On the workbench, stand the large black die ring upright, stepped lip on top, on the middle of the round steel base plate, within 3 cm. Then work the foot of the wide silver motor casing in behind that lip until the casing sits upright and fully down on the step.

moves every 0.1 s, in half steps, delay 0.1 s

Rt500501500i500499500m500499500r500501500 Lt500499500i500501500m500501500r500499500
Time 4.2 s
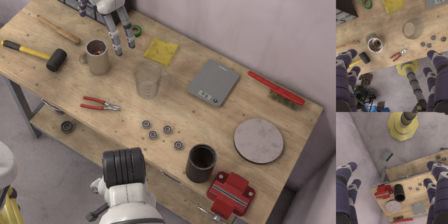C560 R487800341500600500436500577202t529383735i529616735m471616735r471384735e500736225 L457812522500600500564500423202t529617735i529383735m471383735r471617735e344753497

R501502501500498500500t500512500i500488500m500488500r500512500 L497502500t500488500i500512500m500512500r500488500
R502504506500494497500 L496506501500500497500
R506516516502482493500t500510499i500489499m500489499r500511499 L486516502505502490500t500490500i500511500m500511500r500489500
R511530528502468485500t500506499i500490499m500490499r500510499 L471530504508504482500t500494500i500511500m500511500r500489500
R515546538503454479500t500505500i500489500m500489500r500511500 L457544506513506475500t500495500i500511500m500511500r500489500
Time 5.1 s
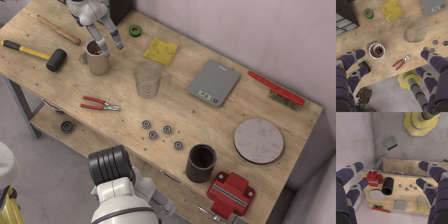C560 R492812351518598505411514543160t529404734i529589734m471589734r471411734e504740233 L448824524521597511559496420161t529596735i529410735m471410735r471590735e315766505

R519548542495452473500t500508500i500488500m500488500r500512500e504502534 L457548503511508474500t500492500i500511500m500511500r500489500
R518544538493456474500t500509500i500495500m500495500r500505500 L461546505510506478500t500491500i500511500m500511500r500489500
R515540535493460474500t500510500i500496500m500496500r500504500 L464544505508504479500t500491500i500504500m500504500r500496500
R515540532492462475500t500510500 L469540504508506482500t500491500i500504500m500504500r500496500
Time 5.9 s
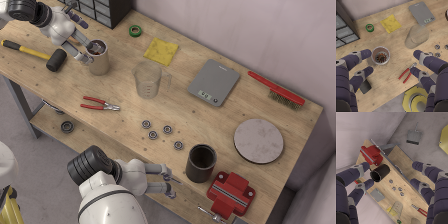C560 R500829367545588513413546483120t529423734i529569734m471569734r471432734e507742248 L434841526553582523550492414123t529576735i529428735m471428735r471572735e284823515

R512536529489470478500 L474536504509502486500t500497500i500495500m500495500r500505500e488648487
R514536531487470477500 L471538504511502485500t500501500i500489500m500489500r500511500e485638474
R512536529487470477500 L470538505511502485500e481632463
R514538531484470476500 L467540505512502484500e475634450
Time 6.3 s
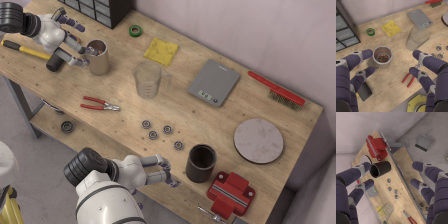C560 R503836374555582516427556461122t529426734i529573734m471573734r471427734e507743256 L429847527563573528547493412118t529573735i529430735m471430735r471570735e281856512

R516542536480468472500 L466544506512502481500e464634433
R516546539478466472500 L463550506514504480500e454630415
R517548541475464469500 L460550506515504478500e442626399
R520552544472464466500 L459552505517504477500e434620380
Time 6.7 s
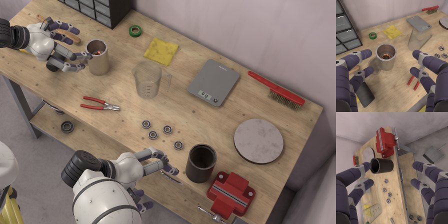C560 R507844381565574519449560438122t529426734i529573734m471573734r471427734e505743267 L423855528573561532544495410119t529573735i529428734m471428734r471572734e275884499

R521554545470464463500 L458552507516502475500e430606367
R521560551464462460500 L461548508514502477500e446598366
R525566555457460455500 L466542504514502480500e468592376
R528570558455462452500e439516621 L479526503509500486500
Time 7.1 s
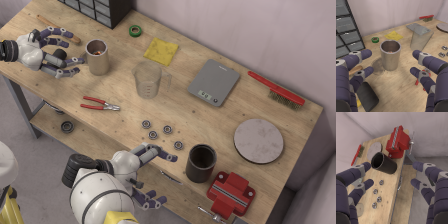C560 R512854391577560522483552416122t529426734i529573734m471573734r471427734e499745284 L415865530582545536541499409119t529573735i529428734m471428734r471572734e262906474

R528570558452464452500e432524625 L489516502505500493500
R525566555455468455500e451542616 L497504500500500497500
R523560550459474459500e494574596
R518544535469482468500e519574563
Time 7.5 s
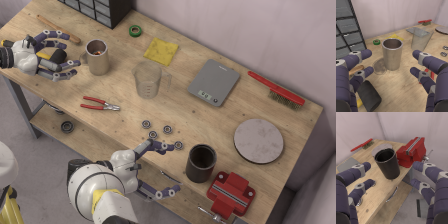C560 R518867403588541525518520404122t529426734i529573734m471573734r471427734e487750309 L412868530585537538541500409119t529573735i529428734m471428734r471572734e260915462

R511530522480490480500e520556538
R504510510492494491500e519532512 L500498500
R500504503e523522499
Re519514494
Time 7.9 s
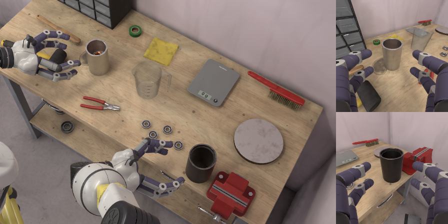C560 R521873408591531526528500404122t529426734i529573734m471573734r471427734e490762318 L412868530585538538541500409119t529573735i529428734m471428734r471572734e260914462

hold
R500498500501500499500
hold
hold
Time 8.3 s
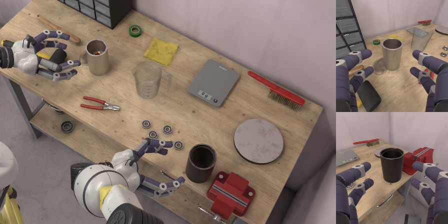C560 R521873408591531527529500404122t529426734i529573734m471573734r471427734e493763318 L412868530585537538541500409119t529573735i529428734m471428734r471572734e260914462

R504502502 L504502502
R511504504500500497500 L508504503
R531512510502500493500 L519512510500500497500
R550520517503500492500e526540509 L532520515502500496500
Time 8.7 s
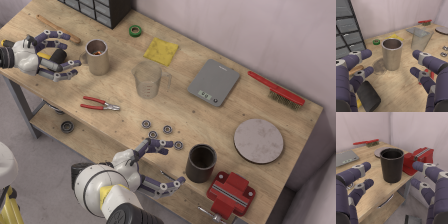C560 R522874408591530527529500404122t529426734i529573734m471573734r471427734e493764318 L413869530585537538541500409119t529573735i529428734m471428734r471572734e260914463

R564528521504500489500e547562504 L546530518503500495500
R574532520505498488500e541560507 L558536523505500493500
R577532520505498485500e523552514 L562540525503500492500
R571528523505498485500e528554510 L559538525503500492500
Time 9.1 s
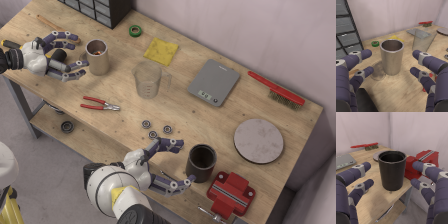C560 R534879412593523527528500404122t529426734i529573734m471573734r471427734e499774320 L422874534586534538541500409120t529573735i529428734m471428734r471572734e264917464

R568530522503498489500e544566498 L558538523
R568528520502498493500t500505500i500495500m500495500r500505500e542556493 L557534522502500496500t500496500i500505500m500505500r500495500
R558520518502498496500t500512500i500487500m500487500r500512500 L546528518t500488500i500512500m500512500r500488500
R544512517t500512500r500512500 L529522514i500512500m500512500r500488500
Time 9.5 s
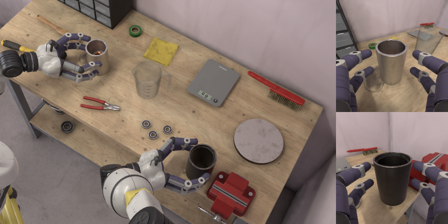C560 R549884417595515527527500404121t529427734i529573734m471573734r471428734e505786321 L434881539587530538540500409118t529572735i529428734m471428734r471572734e271920466

R536506516t500512500i500488500m500488500r500512500 L515510508t500488500i500512500m500512500r500488500
R534504518t500512500i500502500m500501500r500512500 L508504503t500488500i500512500m500512500r500488500
R530506519t500512500m500502500r500512500 Lt500488500i500500501m500500501r500488500
R532506517t500512500m500504500r500512500 Lt500499500i500501500m500501500r500499500
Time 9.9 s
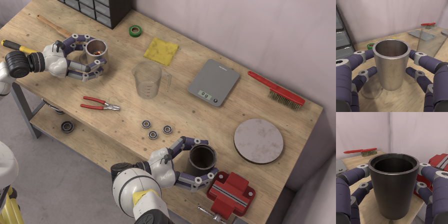C560 R557886420595514528528500404092t529443735i529560734m471563734r471443734e507789321 L438884541587530539541500409090t529557735i529441735m471441735r471557735e274921467

R533506513t500512500i500502500r500512500 Lt500491498i500515498m500515498r500487498
R532504512t500512500r500512500 Lt500481495i500533493m500533493r500473494
R525502510t500512500r500512500 Lt500472492i500545488m500545488r500460489
R519502507t500512500r500511500 Lt500472493i500543489m500543489
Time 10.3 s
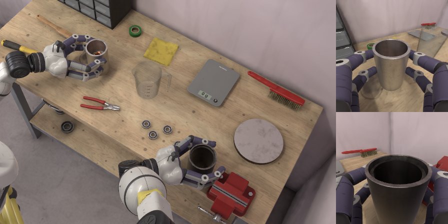C560 R563887423595514528528500404083t529457735i529565734m471566734r471456734e509792321 L439884541587530539541500409088t530555735i529441735m471441735r471555735e274921467

R511502501t500512500r500512500 L499500499501500499500
R504502499t500505500r500511500
Rt500505500r500505500
R503500497t500501500i500499500m500499500r500500499
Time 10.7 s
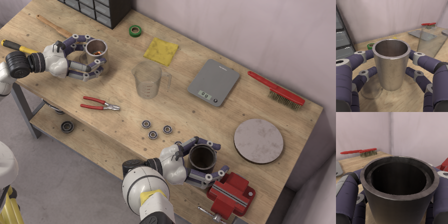C560 R567887424595514528528500404068t529472735i529565734m471566734r471470734e510792320 L439884541587530539541500409086t530554734i529442734m471442734r471554734e274922467

R503500495t500507498i500489499m500489499r500507497
R505500493t500501500i500496500m500496500r500502500
R503500495i500488500m500488500
R506500495t500498501i500488501m500488501r500498502 L499500499
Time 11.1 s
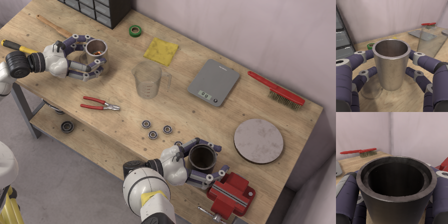C560 R568887423595514528529500404057t529477734i529559734m471560734r471477733e510792319 L439884541587530539541500409086t530554734i529442734m471442734r471554734e274922467

hold
R504500496i500488500m500488500
R502500496i500488500m500488500
Ri500495500m500494500r500505500
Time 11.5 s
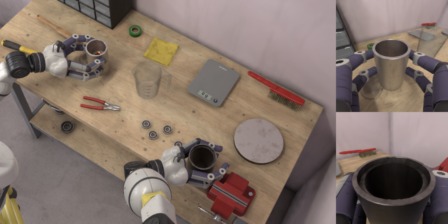C560 R568887423595514528528500404047t529474735i529547735m471547735r471475735e511792319 L439884541587530539541500409086t530554734i529442734m471442734r471554734e274922467

Ri500495500m500495500r500501500
Ri500495500m500495500
Ri500499500r500499500
Ri500501500m500495500
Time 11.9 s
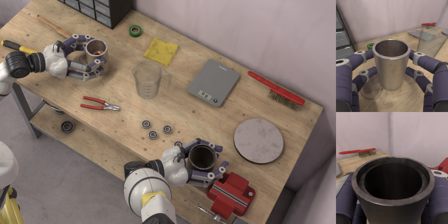C560 R568887423595514528528500404039t529474735i529538735m471539735r471476735e511792319 L439884541587530539541500409086t530554734i529442734m471442734r471554734e274922467

Rm500495500
Rm500495500
Rm500495500
Rm500495500
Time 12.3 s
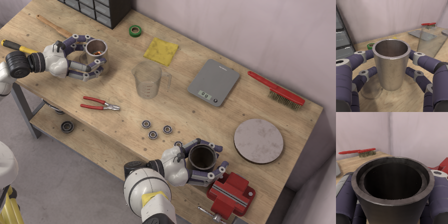C560 R568887423595514528528500404040t529474735i529539735m471532735r471475735e511792319 L439884541587530539541500409086t530554734i529442734m471442734r471554734e274922467

Rm500495500
Rt500510496i500486496m500488496r500514495
Rt500520492i500472491m500475490r500528488
Rt500528488i500463486m500465484r500538482
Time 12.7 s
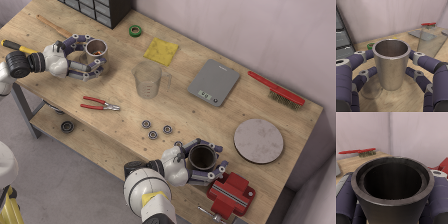C560 R569887423595514528528500404037t529474734i529537734m471527734r471477734e511792319 L439884541587530539541500409086t530554734i529442734m471442734r471554734e274922467

Rt500524490i500475491r500533485
Rt500522491i500484496m500472490r500530488
Ri500488498
R500498497m500474491
R500494497e497490497
